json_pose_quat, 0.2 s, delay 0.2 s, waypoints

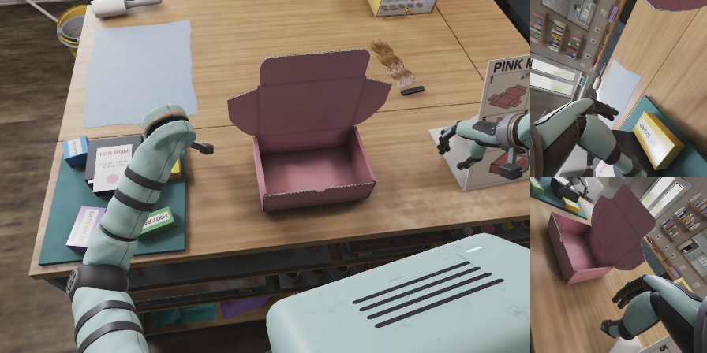R 463 -312 1034, 0 0 -100, 91 42 0, 30, tips 13 18 104, 18 61 105, 4 60 105. L 618 265 963, 3 31 -95, -99 -9 -6, 81, tips 13 11 103, 18 -89 104, 3 -89 105. Base. Camera 105 112 1606, 53 -8 -84, -13 -99 1
{"right": {"position": [0.463, -0.312, 1.034], "rotation": [0.002, 0.539, 0.842, 0.000], "gripper": 0.030, "thumb": [0.013, 0.018, 0.104], "index": [0.018, 0.061, 0.105], "middle": [0.004, 0.060, 0.105]}, "left": {"position": [0.618, 0.265, 0.963], "rotation": [0.127, -0.731, 0.663, 0.096], "gripper": 0.081, "thumb": [0.013, 0.011, 0.103], "index": [0.018, -0.089, 0.104], "middle": [0.003, -0.089, 0.105]}, "base": [0.000, 0.000, 0.000]}

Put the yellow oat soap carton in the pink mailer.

{"right": {"position": [0.464, -0.312, 1.034], "rotation": [-0.002, 0.538, 0.843, -0.003], "middle": [0.004, 0.061, 0.105]}, "left": {"position": [0.623, 0.264, 0.913], "rotation": [0.126, -0.731, 0.663, 0.096], "thumb": [0.012, 0.011, 0.103]}, "base": [0.001, 0.001, 0.000]}
